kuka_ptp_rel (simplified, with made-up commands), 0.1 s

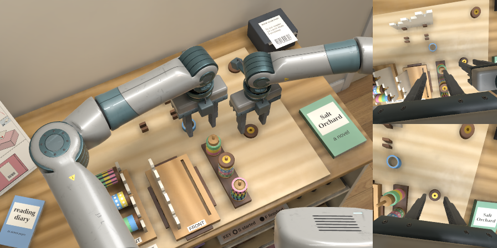R joints 86 42 -94 112 -95 85 -110, 558 -197 62, -1 0 -100, 0 -100 0, 57. L joints 97 11 -92 96 97 -89 84, 562 -41 167, -1 0 -100, 0 -100 0, 54. Torso joints 666. Base. Camera -10 209 1279, 47 -17 -87, -42 -90 -5

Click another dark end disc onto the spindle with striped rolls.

L: PTP_REL {A1 -0.03, A2 -0.44, A3 0.24, A4 -4.07, A5 -0.06, A6 -0.66, A7 -3.58}
